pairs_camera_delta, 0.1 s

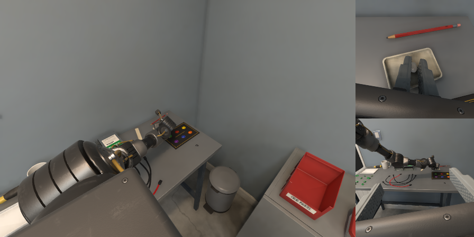R 407 175 258, -77 -33 54, 62 -59 52, 110. L -115 46 1055, -29 6 96, 93 -24 30, 12. Camera 709, 0 -79 -61

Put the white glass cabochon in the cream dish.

R: position x=+0 y=+0 z=+0 | L: position x=+1 y=+4 z=+4 grip=-1
